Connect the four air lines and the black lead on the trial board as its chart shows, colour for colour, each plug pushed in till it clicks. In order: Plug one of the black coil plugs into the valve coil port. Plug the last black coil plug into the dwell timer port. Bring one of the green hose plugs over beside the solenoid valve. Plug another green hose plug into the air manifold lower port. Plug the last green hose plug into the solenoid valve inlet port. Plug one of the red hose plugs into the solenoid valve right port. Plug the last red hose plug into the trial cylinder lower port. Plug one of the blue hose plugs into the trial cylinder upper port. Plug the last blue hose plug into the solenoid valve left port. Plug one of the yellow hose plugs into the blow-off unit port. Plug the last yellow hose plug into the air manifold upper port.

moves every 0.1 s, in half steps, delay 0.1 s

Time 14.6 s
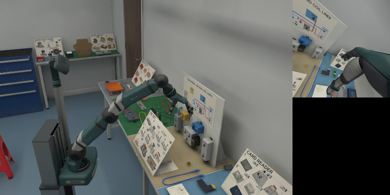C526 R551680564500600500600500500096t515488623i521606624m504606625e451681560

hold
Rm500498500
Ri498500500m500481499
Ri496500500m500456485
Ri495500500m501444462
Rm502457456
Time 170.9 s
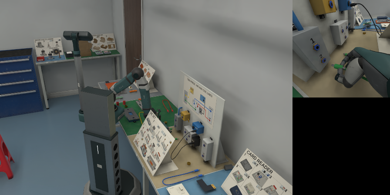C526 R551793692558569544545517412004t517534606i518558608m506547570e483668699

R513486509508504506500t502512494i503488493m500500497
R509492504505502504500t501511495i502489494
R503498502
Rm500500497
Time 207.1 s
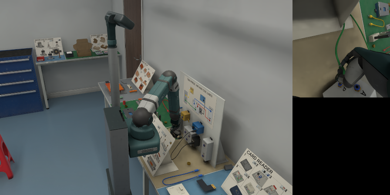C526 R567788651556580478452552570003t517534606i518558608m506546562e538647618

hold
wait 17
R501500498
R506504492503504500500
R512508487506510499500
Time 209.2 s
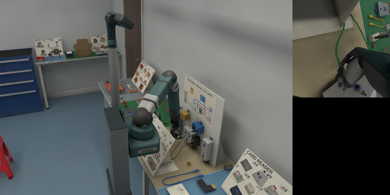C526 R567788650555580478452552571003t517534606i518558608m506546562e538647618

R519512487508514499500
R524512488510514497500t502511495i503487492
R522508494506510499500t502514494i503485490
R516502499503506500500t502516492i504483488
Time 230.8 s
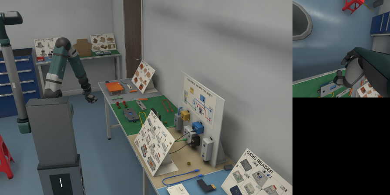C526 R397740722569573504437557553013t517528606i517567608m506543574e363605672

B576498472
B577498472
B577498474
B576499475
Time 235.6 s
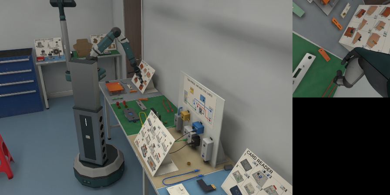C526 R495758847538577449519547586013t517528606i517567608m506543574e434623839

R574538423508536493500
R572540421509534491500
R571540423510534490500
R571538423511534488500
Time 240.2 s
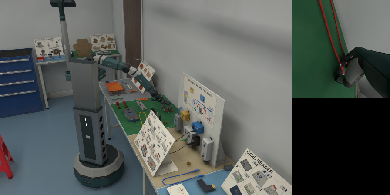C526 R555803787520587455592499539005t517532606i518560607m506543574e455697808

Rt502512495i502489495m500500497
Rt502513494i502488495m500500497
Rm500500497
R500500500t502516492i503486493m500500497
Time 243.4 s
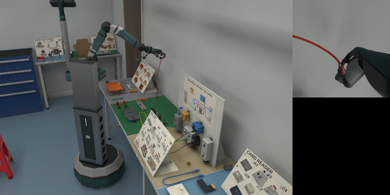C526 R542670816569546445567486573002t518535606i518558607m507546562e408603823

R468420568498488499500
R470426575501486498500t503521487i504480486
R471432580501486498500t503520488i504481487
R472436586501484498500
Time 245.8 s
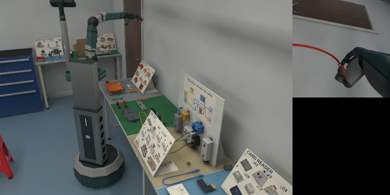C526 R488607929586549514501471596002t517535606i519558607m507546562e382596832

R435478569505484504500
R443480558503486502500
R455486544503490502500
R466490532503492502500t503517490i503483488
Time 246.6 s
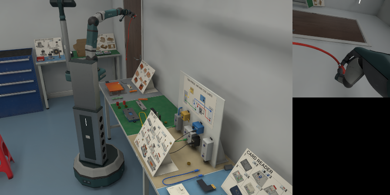C526 R473602946582550527489467594003t518534606i518558607m507546561e382596835

hold
hold
hold
Rm500500501
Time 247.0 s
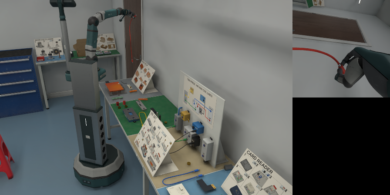C526 R472602946582550527489467594003t518534606i518558607m507546561e382596835

R500500500500500500500
hold
hold
hold
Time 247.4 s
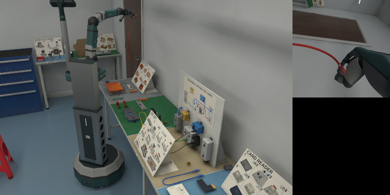C526 R472602946582550527489467594003t518534606i518558607m507546562e382596835

hold
hold
hold
hold
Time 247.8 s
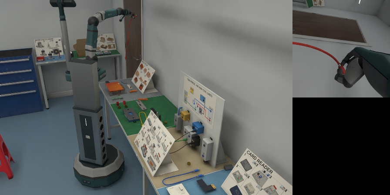C526 R472602946582550527489467594003t518534606i518558607m507546562e382596835

hold
hold
hold
hold
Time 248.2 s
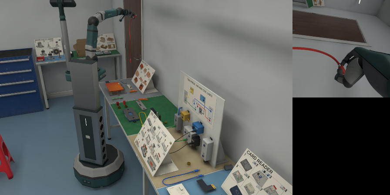C526 R472602946582550527489467594003t518534606i518558607m507546562e382596835

hold
hold
hold
hold
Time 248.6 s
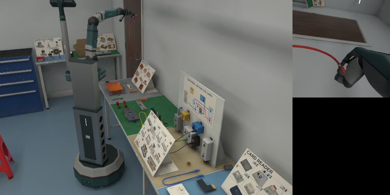C526 R472602946582550527489467594003t518534606i518558607m507546562e382596835

hold
hold
hold
hold
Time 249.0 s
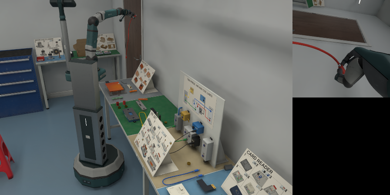C526 R472602946582550527489467594003t518534606i518558607m507546562e382596835

hold
B497500501
B491500503
B485500505
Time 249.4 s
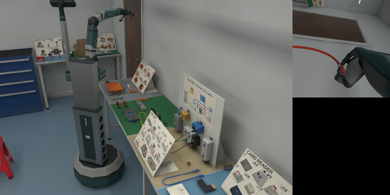C526 R472602946582550527489467594003t518534606i518558607m507546562e381596833

B479500507
B473500509
R498500499 B467500511
B461499513
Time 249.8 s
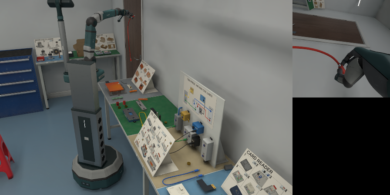C526 R467602940582550528488467594003t518534606i518558607m507546562e379596826

B456499514
B451499514
B446499515
B442499518
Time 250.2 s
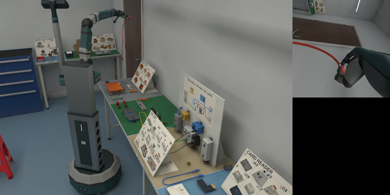C526 R454602924580550532483467593003t518534606i518558607m507546562e370596803

B439499519
B435499520
R497498500 B432499521
R498498499 B430499522
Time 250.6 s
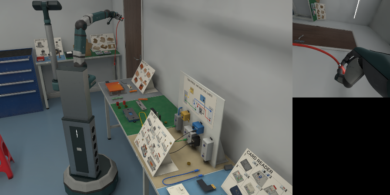C526 R439602903578550537478467592003t518534606i518558607m507546562e362596777

B428498523
B427498523
B426498522
B426499521
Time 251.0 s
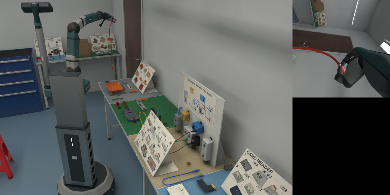C526 R422602878575550542471467590003t518534606i518558607m507546562e355596747

B426499522
B426498523
B428498523
B430499520
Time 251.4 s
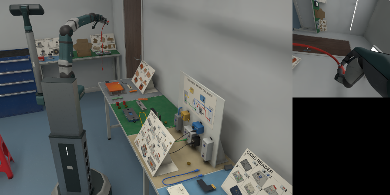C526 R410602854573550547466467588003t518534606i518558607m507546562e351596723

R500502503500500500500 B433499520
B436499521
R499500502 B439499519
R502500501 B443499517
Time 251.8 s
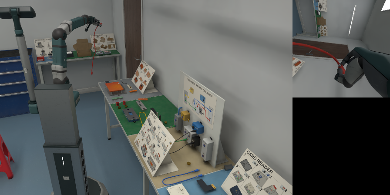C526 R398602829570550551460467586003t518534606i518558607m507546562e348596694

B448499517
B452499515
B457499513
B462499511
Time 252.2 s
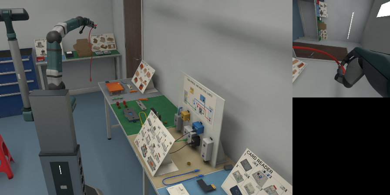C526 R390602806567550555456467583003t518534606i518558607m507546562e346596667

B468499509
B474500507
B480500505
B486500504
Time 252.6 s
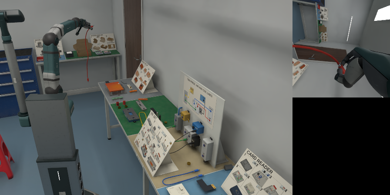C526 R386602794565550557454467582003t518534606i518558607m507546562e346596655

B492500503
hold
B500500498
B500500493
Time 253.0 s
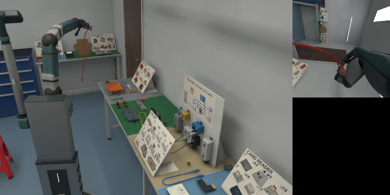C526 R385602791565550557453467582003t518534607i518558607m507546562e346596653

B500500487
B500500482
B500500478
R502500501 B500500474
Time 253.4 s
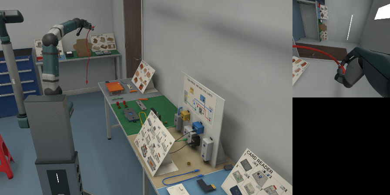C526 R392602789567550554457467584003t518534607i518558607m507546562e348596653

B500500469
B500500465
B500500461
B500500457
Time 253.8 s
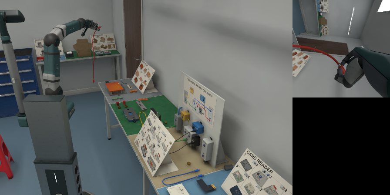C526 R408602784572550548465467588003t518534606i518558607m507546562e351596653

B500500453
R501500498 B500500449
B500500445
R501500498500500500500t500511494i502491495 B500500442
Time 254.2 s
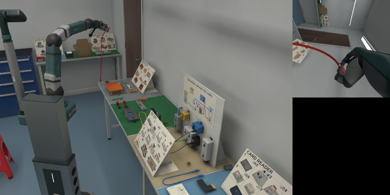C526 R431602773578550537478467592003t518534606i518558607m507546562e355596651

B500500438
B500500435
B500500432
B500500430
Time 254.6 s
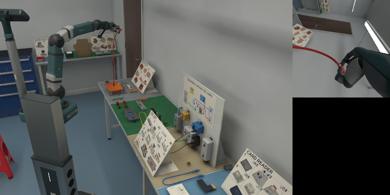C526 R458602754584550521496467594003t517534606i519558607m507546562e360596648

R501500498 B500500427
B500500424
B500500422
B500500420
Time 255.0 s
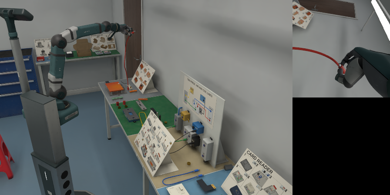C526 R484602725587550502517467593003t517534606i519558607m507546562e365596644

B500500418
B500500417
R501498498 B500500416
B500500414
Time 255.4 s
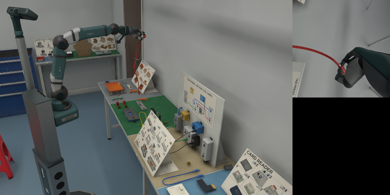C526 R504602688584550481539467586003t517534606i519558607m507546562e370596638

B500500413
B500500412
B500500411
B500500412
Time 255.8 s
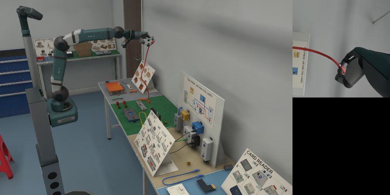C526 R516602644576550459560467573003t517534606i519558607m507546562e373596631

Rt502510495 B500500412
B500500412
B500500412
B500500413
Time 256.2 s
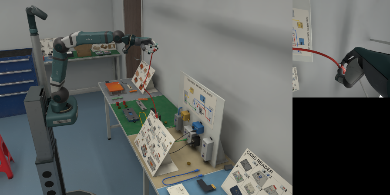C526 R515602598563550441577467554003t517534606i519558607m507546562e374596623

B500500414
B500500416
B500500417
B500500419
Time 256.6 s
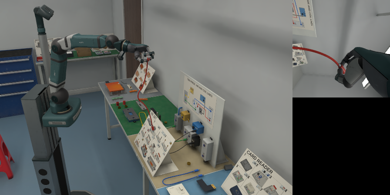C526 R505602560548550428587467536003t517534606i519558607m507546562e373596617

B500500421
B500500423
B500500425
R500500500 B500500428
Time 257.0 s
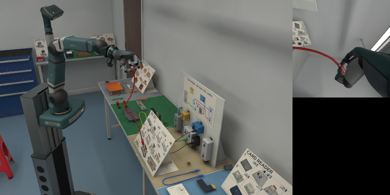C526 R482602520527550418594467511003t517534606i519558607m507546562e370596609

B500500431
B500499434
B500499437
B500499440
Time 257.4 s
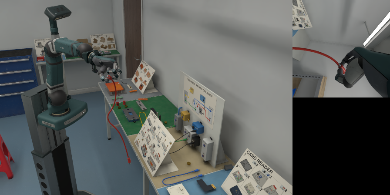C526 R458602494510550414594467492003t517534606i519558607m507546562e366596604

B500499443
B500499447
B500499451
R500500503 B499499455
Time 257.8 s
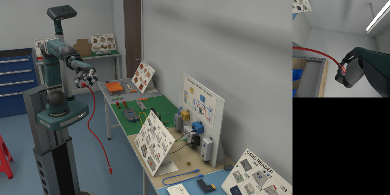C526 R435602476496550414592467476003t517534606i519558607m507546562e363596601

B499499459
B500499462
B500499467
B500499472
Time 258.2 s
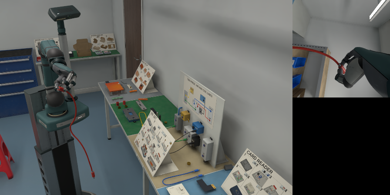C526 R416602467485550415588467466003t517534606i519558607m507546562e360596599

B500499476
Rt503511495 B500499480
B500499485
R503500500 B500499489
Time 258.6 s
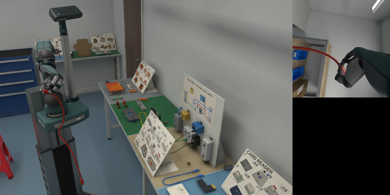C526 R406602462480550416585467460003t518534606i519558607m507546562e359596598

B500499494
hold
B504499503
B511499508
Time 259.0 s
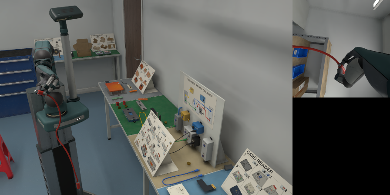C526 R404602461478550416585467458003t518534606i519558607m507546562e359596597

B518500515
B524500523
R504500498t502512494i502490494 B530500528
R502498501t501511495i501491495 B536501533
